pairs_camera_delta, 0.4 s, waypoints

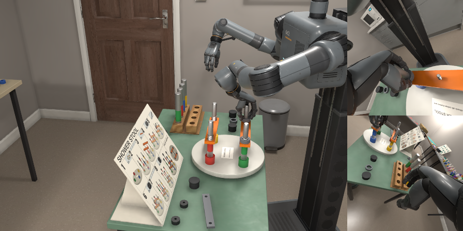R 219 -267 1987, 2 89 46, -53 40 -74, 49, tips 16 14 123, 27 80 124, 6 80 125, -13 40 67. L 319 5 1593, 2 89 45, -92 19 -33, 29, tips 17 -25 123, 26 -71 124, 6 -70 124, -13 -40 60. Base. Camera 916, -3 -89 -46

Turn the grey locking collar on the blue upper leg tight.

R: position x=+0 y=+0 z=+1 rotation rx=-0.1 ry=+0.0 rz=+0.0 grip=+1 thumb thumb_x=+0 thumb_y=+0 thumb_z=+0 index index_x=+0 index_y=+1 index_z=+0 middle middle_x=+0 middle_y=+0 middle_z=-1 ring ring_x=+0 ring_y=+0 ring_z=+0 | L: position x=+0 y=+0 z=+1 rotation rx=+1.0 ry=+43.6 rz=+22.2 grip=-15 thumb thumb_x=+3 thumb_y=-29 thumb_z=-10 index index_x=-1 index_y=+16 index_z=-5 middle middle_x=+0 middle_y=+13 middle_z=-4 ring ring_x=+0 ring_y=-1 ring_z=-3
